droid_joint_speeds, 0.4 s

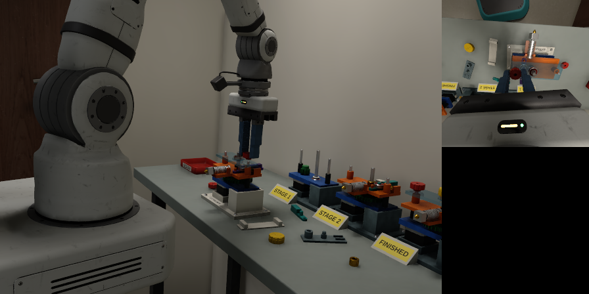R joints -9 17 126 0 38 -168, 460 61 140, -1 0 -100, 6 100 0, 25. Torso joints 471. Base. Camera -233 -660 349, 63 75 -20, 77 -64 5

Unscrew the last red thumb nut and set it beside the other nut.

[-0.39, -0.03, -0.15, 0.01, 0.19, 0.95, 1.00, 0.000, 0.000, 0.000, 0.000]
